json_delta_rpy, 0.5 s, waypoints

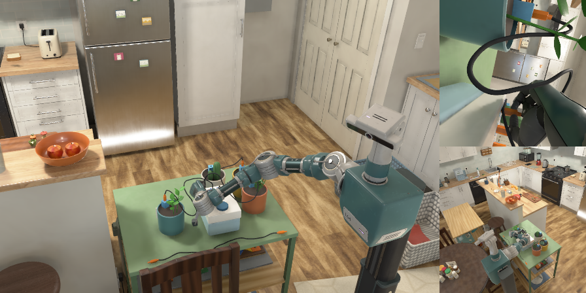R 443 -617 147, -72 -54 -45, 55 -83 11, 0, tips 14 36 106, 19 56 109, 6 45 62, -10 43 56, -22 42 51. Base. Camera 953 841 1374, -31 -79 -54, -93 36 2

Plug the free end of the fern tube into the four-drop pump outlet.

{"arm": {"position": {"x": -1.4, "y": 0.7, "z": -1.9}, "rotation": {"roll": 0.0, "pitch": 0.2, "yaw": -4.9}, "thumb": {"thumb_x": 8.7, "thumb_y": 28.9, "thumb_z": -22.0}, "index": {"index_x": 6.8, "index_y": -28.5, "index_z": -24.8}, "middle": {"middle_x": 0.0, "middle_y": -0.2, "middle_z": -0.5}, "ring": {"ring_x": -0.1, "ring_y": 0.0, "ring_z": -0.1}, "little": {"little_x": 0.2, "little_y": 0.3, "little_z": -0.3}}}
